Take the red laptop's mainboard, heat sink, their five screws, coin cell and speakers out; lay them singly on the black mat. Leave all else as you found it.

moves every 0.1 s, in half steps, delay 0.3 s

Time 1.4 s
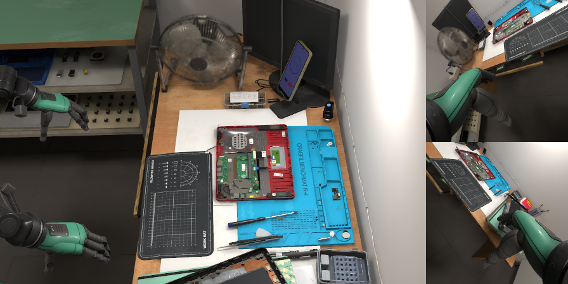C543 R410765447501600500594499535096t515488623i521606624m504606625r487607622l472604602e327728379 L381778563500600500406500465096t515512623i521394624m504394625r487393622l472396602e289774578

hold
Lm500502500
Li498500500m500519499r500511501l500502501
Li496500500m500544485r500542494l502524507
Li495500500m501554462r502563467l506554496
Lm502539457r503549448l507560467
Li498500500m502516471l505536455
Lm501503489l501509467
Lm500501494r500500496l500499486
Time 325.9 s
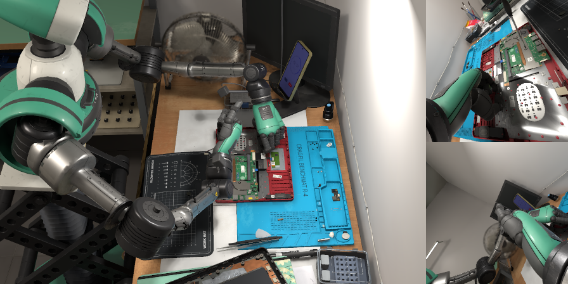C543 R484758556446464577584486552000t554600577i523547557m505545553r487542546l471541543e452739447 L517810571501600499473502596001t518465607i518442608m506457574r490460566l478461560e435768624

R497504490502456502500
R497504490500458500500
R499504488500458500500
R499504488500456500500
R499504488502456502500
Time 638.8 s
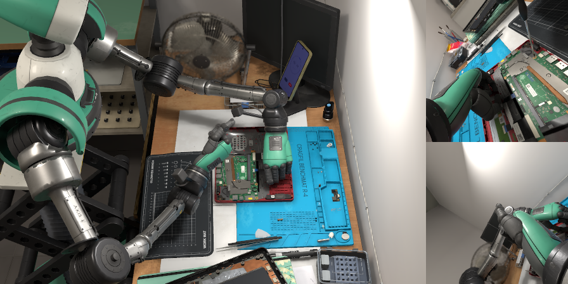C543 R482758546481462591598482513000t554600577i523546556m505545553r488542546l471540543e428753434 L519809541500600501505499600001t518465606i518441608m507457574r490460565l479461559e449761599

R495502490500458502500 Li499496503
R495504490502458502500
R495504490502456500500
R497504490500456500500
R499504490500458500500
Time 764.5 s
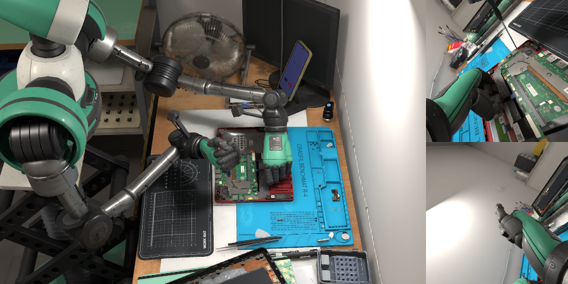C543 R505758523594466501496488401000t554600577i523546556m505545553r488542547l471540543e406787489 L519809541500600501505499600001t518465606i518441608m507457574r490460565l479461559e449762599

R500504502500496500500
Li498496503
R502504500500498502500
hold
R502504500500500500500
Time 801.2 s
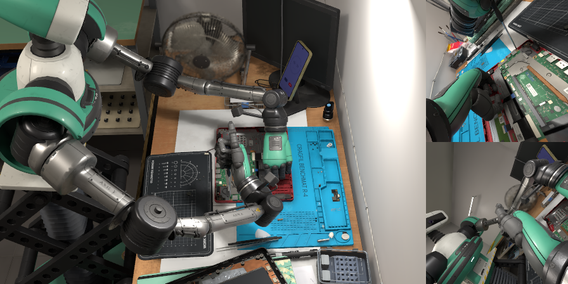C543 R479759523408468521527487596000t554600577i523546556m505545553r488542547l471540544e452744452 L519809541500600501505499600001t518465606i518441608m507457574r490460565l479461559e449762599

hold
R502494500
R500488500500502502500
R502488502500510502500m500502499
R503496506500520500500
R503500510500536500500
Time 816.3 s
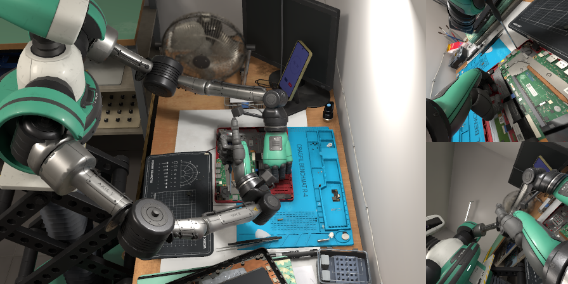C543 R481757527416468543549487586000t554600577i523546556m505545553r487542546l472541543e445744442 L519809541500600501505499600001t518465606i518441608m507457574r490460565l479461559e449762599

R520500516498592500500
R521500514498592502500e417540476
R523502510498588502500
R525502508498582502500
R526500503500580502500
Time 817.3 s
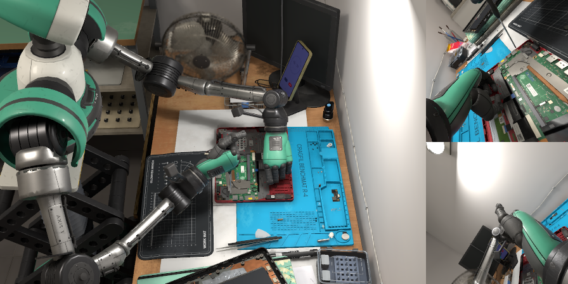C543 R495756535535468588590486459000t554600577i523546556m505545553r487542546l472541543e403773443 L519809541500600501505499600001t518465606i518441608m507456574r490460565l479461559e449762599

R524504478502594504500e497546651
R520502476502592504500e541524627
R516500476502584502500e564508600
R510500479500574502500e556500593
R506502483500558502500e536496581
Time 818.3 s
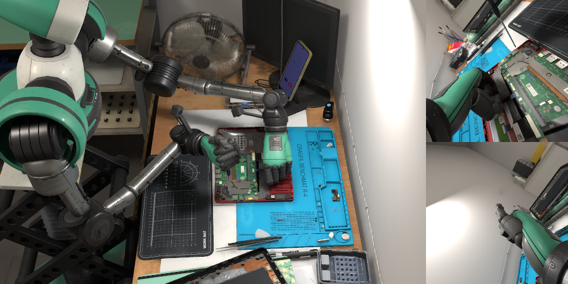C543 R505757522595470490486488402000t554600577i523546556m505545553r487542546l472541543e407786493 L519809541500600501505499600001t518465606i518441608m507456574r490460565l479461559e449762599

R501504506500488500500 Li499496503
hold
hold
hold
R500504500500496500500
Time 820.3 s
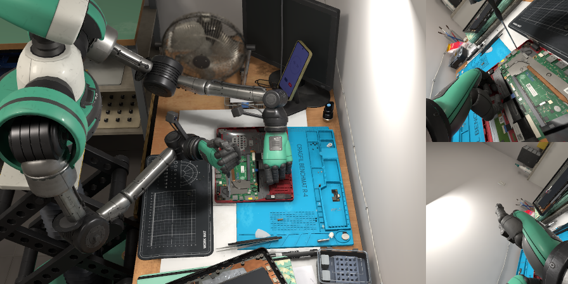C543 R505759524595470505502487401000t554600577i523546556m505545553r487542546l472541543e404787486 L519809541500600501505499600001t518465606i518441608m507456574r490460565l479461559e449762599

R502500498502516500500
R502502498502506502500
R502502502500496500500
R502502502500492500500
R500504502500492500500
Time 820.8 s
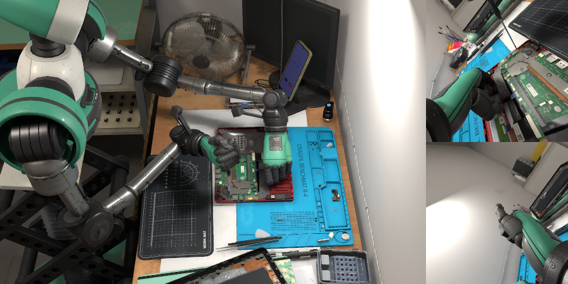C543 R505758523595470494490488401000t554600577i523546556m505545553r487542546l471541543e406787491 L519809541500600501505499600001t518465606i518442608m507457574r490460565l479461559e449762599

R500504502500492500500 Li499496503
R500504502500492500500
R502504502500492500500
R502506502
R502504502498496500500 Li499496503
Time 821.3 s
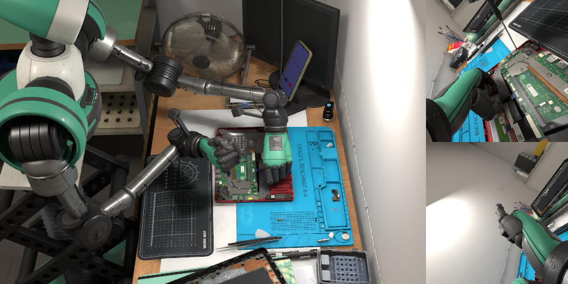C543 R505758523595470501497488401000t554600577i523546556m505545553r487542546l471541543e405787488 L519809541500600501505499600001t518465606i518442608m507457574r490460565l479461559e449762599

R502504502500496500500
R502504502500496500500
hold
Li499496502
hold
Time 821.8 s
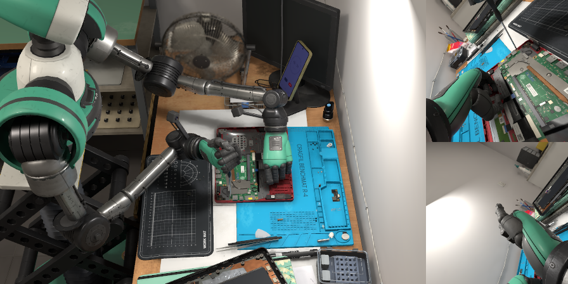C543 R505759524595470505501488401000t554600577i523546556m505545553r487542546l472541543e404787487 L519809541500600501505499600001t518465606i518441608m507457574r490460565l479461559e449762599

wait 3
R502502502500492500500
R502504504500484500500 Li499496503
R501504508500474498500
R497504510502466498500
R495504511500462500500
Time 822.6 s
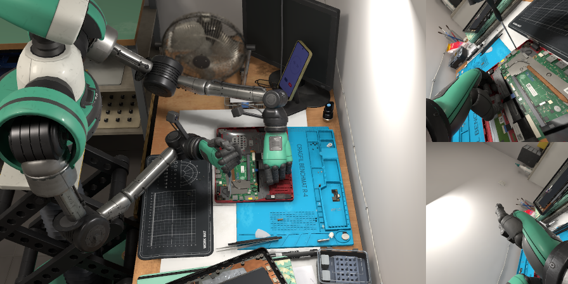C543 R505759525595470509505487401000t554600577i523546556m505545553r487542546l472541543e404787484 L519810541500600501505499600001t518465606i518441607m507456574r490460565l479461559e449762599

R495504511500460500500 Li499496504
R493504511500460498500
R493504511502460498500
R493504511500460498500
R493504511500460500500
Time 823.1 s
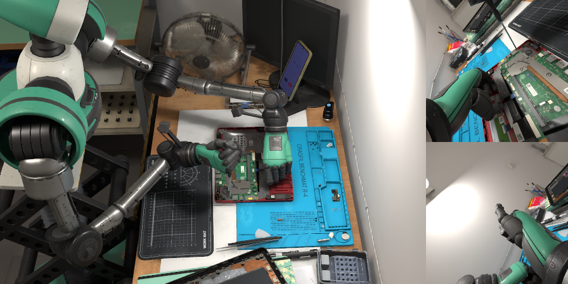C543 R504759528588470537534487407000t554600577i523546556m505545553r487542546l472541543e401786470 L519809541500600501505499600001t518465606i518441608m507456574r490460566l479461559e449762599

R491504509500460500500
R491504509502460498500
R491504509502460498500
R489504507500460500500 Li499497503
R488504505500460500500
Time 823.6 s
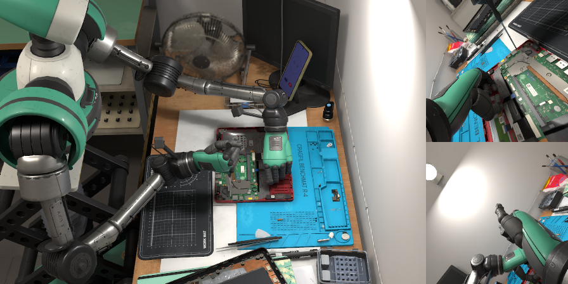C543 R502759532573470561561487422000t554600577i523546556m505545553r487542546l472541544e401781458 L519809541500600501505499600001t518465606i518441608m507456574r490460565l479461559e449762599

R488504505500460500500
R488504505502460500500
R488504505502460500500
R490504503500460500500
R490506501500460500500
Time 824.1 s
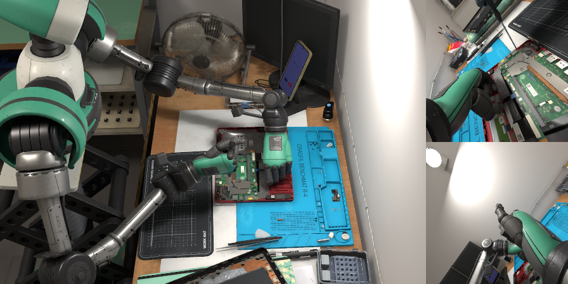C543 R497759535545470584585487449000t554600577i523546556m505545553r487542546l472541544e406771441 L519809541500600501505499600001t518465606i518441608m507457574r490460566l479461559e449762599

R488504501500460500500
R488504501500462500500
R492504499502468500500
R494504499502476502500
R498504498500486502500
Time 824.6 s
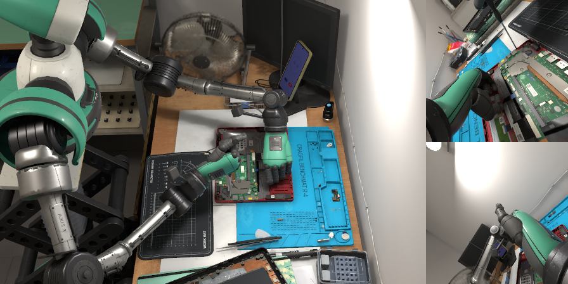C543 R493759536514470594597486481000t554600577i523546556m505545553r487542546l472541543e414759432 L519809541500600501505499600001t518465606i518441608m507457574r490460565l479461559e449762599

hold
hold
Li499496503
hold
hold
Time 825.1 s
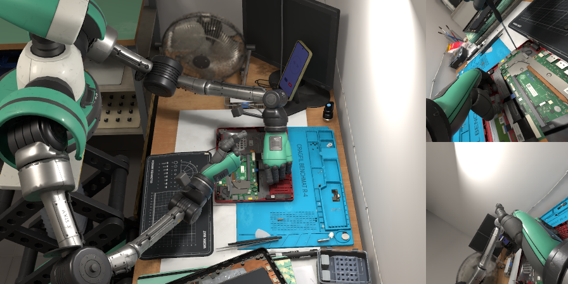C543 R491759535501470595599486495000t554600577i523546556m505545553r487542546l472541543e418755430 L519809541500600501505499600001t518465606i518441608m507457574r490460566l479461559e449762599

R502504502 Li499496504
R500502502502494500500
R498502500502488500500
R496502498502482500500
R494502499502476500500
R494502499500472500500
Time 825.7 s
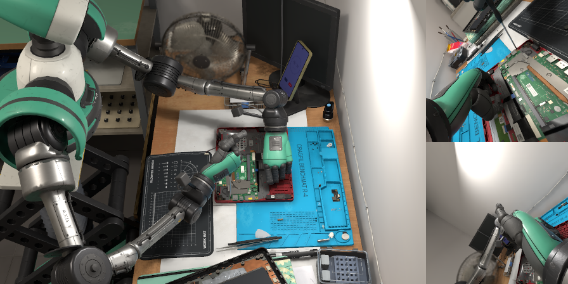C543 R491759536499470595599486496000t554600577i523546556m505545553r487542546l472541543e418755430 L519809541500600501505499600001t518465606i518441608m507457574r490460565l479461559e449762599

R494502497500472500500
R494502497500472500500
R494502497502472500500
R494502497502472500500
R493502495502472500500 Li498496503
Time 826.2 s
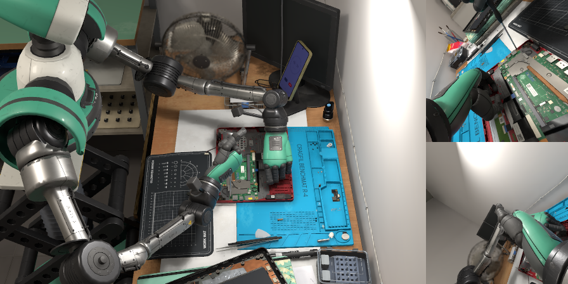C543 R488759535480470593598486516000t554600577i523546556m505545553r487542546l472541543e424749429 L519809541500600501505499600001t518465606i518441608m507457574r490460566l479461559e449762599

R495502494500472500500
R496500496500472500500
R496500496502472500500
R493502495502472500500
R495502494502476500500
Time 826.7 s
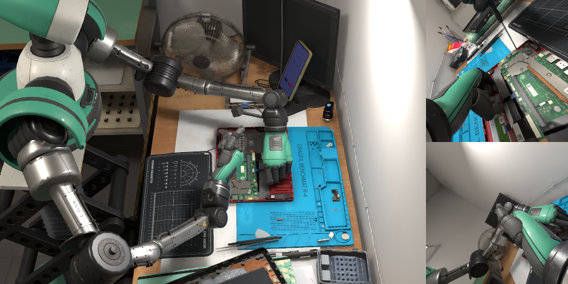C543 R485759534456471585590486541000t554600577i523546556m505545553r487542546l472541543e431745431 L519809541500600501505499600001t518465606i518441608m507457574r490460565l479461559e449762599

R498500496500484500500
R500500498500492500500
hold
R502500500502498502500 Li499495502
hold
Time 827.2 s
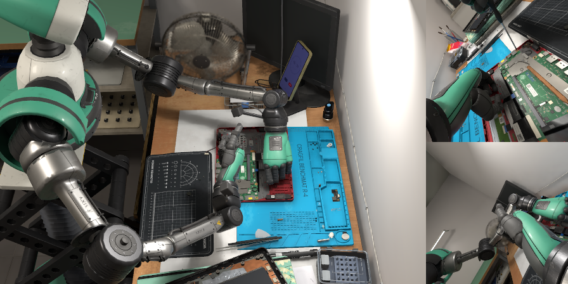C543 R483759532441471575581486557000t554600577i523546556m505545553r487542546l472541543e436743433 L519809541500600501505499600001t518465606i518441608m507457574r490460565l479461559e449762599

hold
L498512502
hold
hold
Li499496504
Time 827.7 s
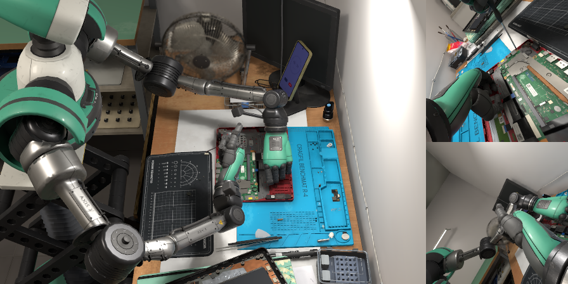C543 R483759532440470574580486558000t554600577i523546556m505545553r487542546l472541543e436744433 L519810541500600501505499600001t518465606i518441607m507456574r490460565l479461559e449762599

R502498500
hold
hold
R500498502 Li499497504
R500496500
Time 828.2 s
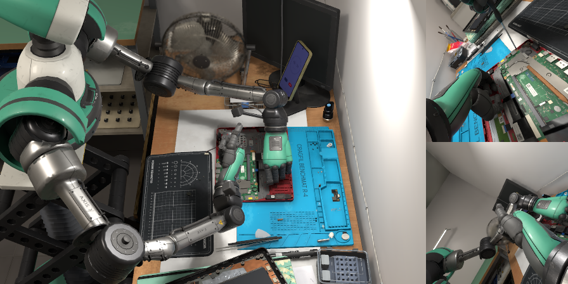C543 R483759532440470575580486558000t554600577i523546556m505545553r487542546l472541543e436744433 L519810541500600501505499600001t518465606i518441607m507456574r490460566l479461559e449762599

R502496500
R502496500
R502496502
R502494500
R502494500 L500512502
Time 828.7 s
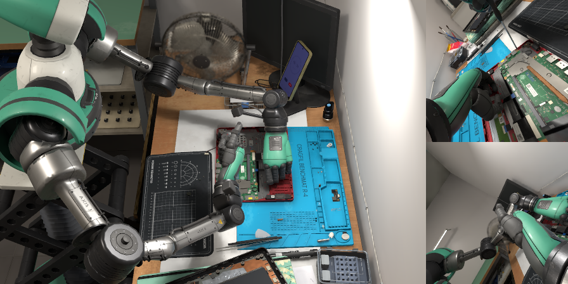C543 R483758532441470574580486558000t554600577i523546556m505545553r487542546l471541543e436743433 L519809541500600501505499600001t518465606i518441608m507457574r490460565l479461559e449762599

hold
R500498500
Li498496504
hold
hold
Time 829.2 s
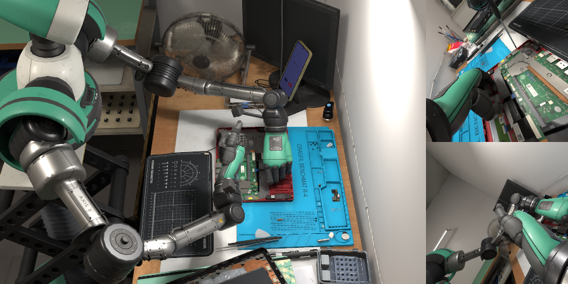C543 R483756532441470574580486558000t554600577i523546556m505545553r487542546l471541543e436743433 L519809541500600501505499600001t518465606i518441608m507457574r490460566l479461559e449762599

R502502500
R502504498
R502506498
R502506498
hold
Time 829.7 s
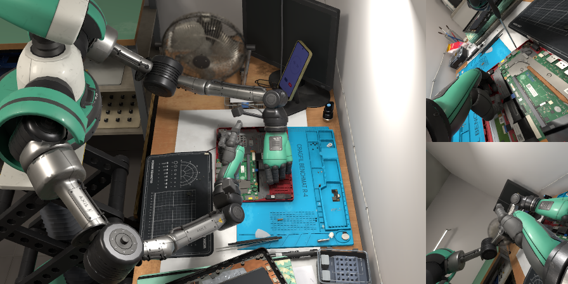C543 R483757532440470574580486558000t554600577i523546556m505545553r487542546l471541543e436743433 L519809541500600501505499600001t518465606i518441608m507457574r490460566l479461559e449762599

R502504500
hold
hold
hold
hold
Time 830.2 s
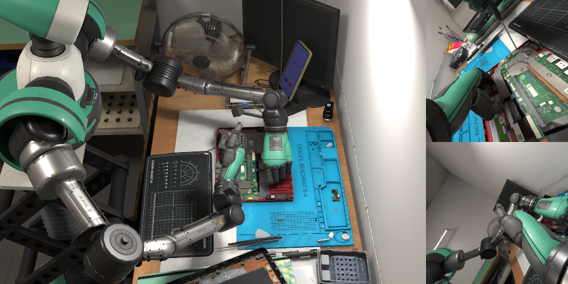C543 R483758531440470574580486558000t554600577i523546556m505545553r487542546l471541543e436743433 L519809541500600501505499600001t518465606i518441608m507457574r490460565l479461559e449762599

R504502500 Li499495503
hold
hold
R502502498 Li498495503
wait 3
L498510502
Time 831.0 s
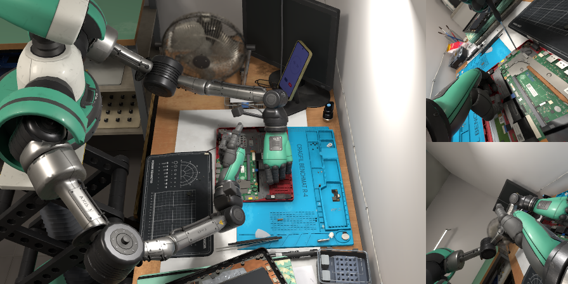C543 R483758531440470574580486558000t554600577i523546556m505545553r487542546l471541543e436743433 L519809541500600501505499600001t518465606i518441608m507457574r490460565l479461559e449762599

hold
R502502500
L500512500
hold
Li499496504
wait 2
L498512502i498496504
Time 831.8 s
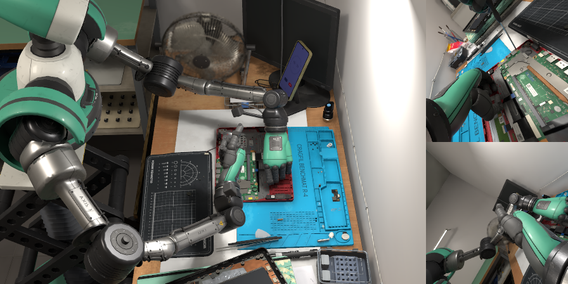C543 R483758531440470574580486558000t554600577i523546556m505545553r487542546l471541543e436744433 L519810541500600501505499600001t518465606i518441607m507456574r490460566l479461559e449762599

R502502502
hold
hold
hold
hold
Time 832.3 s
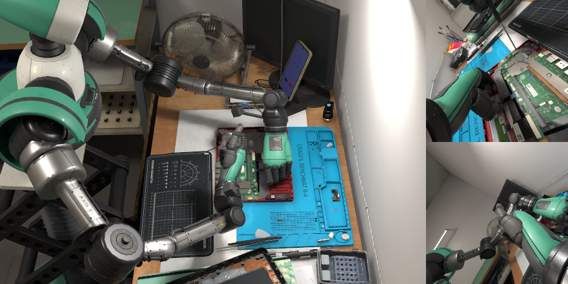C543 R483758531440470574580486558000t554600577i523546556m505545553r487542546l471541543e436744433 L519809541500600501505499600001t518465606i518441608m507457574r490460565l479461559e449762599

hold
hold
hold
hold
hold
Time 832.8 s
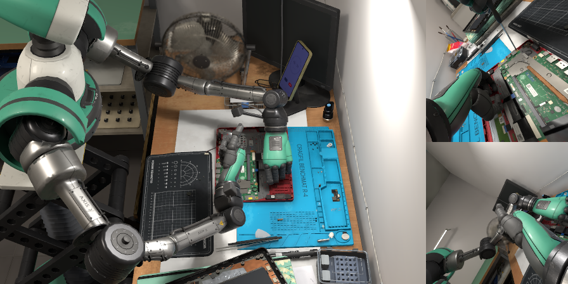C543 R483758531440470574580486558000t554600577i523546556m505545553r487542546l471541543e436744433 L519809541500600501505499600001t518465606i518441608m507457574r490460565l479461559e449762599

hold
R500498500
hold
R502498500
hold
R502498500
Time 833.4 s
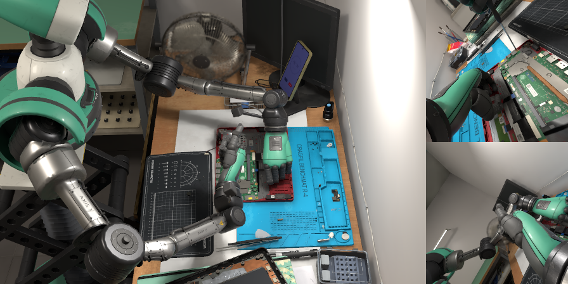C543 R483758531440470574580486558000t554600577i523546556m505545553r487542546l471541543e436744433 L519809541500600501505499600001t518465606i518441608m507457574r490460566l479461559e449762599

hold
R502496500
R502496500
R502496500
R502496500
R502494500
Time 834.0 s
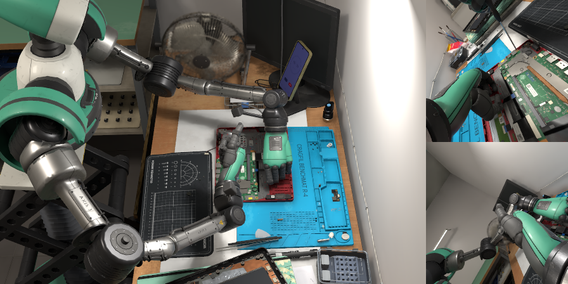C543 R483757531440470574580486558000t554600577i523546556m505545553r487542546l471541543e436743433 L519809541500600501505499600001t518465606i518441608m507457574r490460565l479461559e449762599

R500494500
R500496500
hold
hold
hold
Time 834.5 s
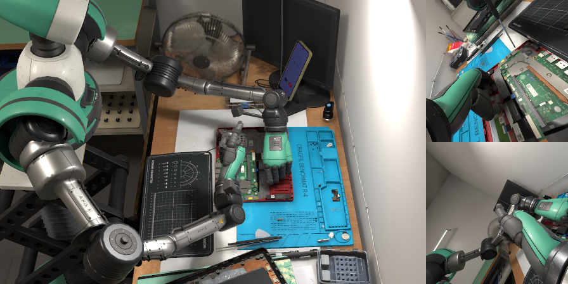C543 R483756531441470574580486558000t554600577i523546556m505545553r487542546l471541543e435743433 L519809541500600501505499600001t518465606i518441608m507457574r490460566l479461559e449762599

R500504500
R500506498
R500508498
R500508500
hold
R500504500
R502502500 Li499495503
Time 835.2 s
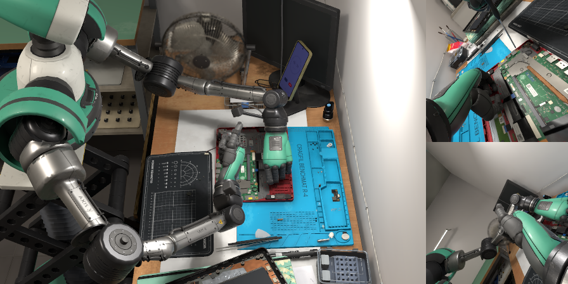C543 R483757531440470574580486558000t554600577i523546556m505545553r487542546l471541543e435743433 L519809541500600501505499600001t518465606i518441608m507457574r490460566l479461559e449762599

hold
hold
hold
hold
hold
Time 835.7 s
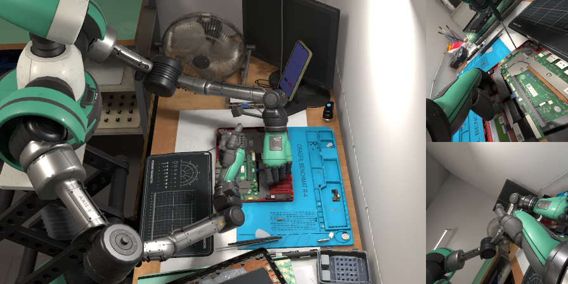C543 R483758531440470574580486558000t554600577i523546556m505545553r487542546l471541543e435743433 L519809541500600501505499600001t518465606i518441608m507456574r490460565l479461559e449762599

Li499496504
R502502500
hold
hold
hold
hold
R500502500
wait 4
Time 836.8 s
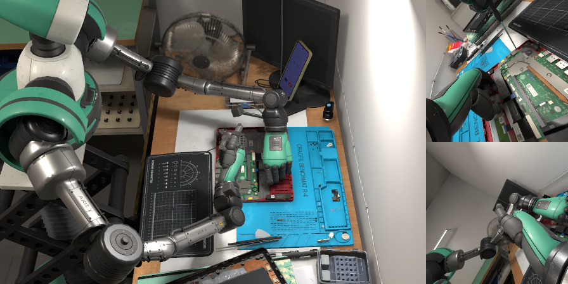C543 R483758531440470574580486558000t554600577i523546556m505545553r487542546l471541543e435744433 L519809541500600501505499600001t518465606i518441608m507456574r490460565l479461559e449762599

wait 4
R502500500
hold
Li498496504
hold
R502500502
hold
L500512502
hold
hold
R502502500
hold
hold
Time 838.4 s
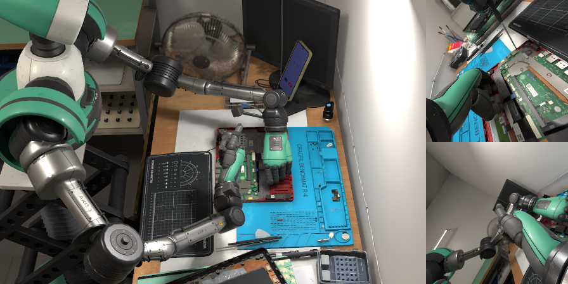C543 R483758531440470574580486558000t554600577i523546556m505545553r487542546l471541543e436744433 L519809541500600501505499600001t518465606i518441608m507457574r490460565l479461559e449762599

hold
R502500500
hold
R502498500
Li499495503
R502498500
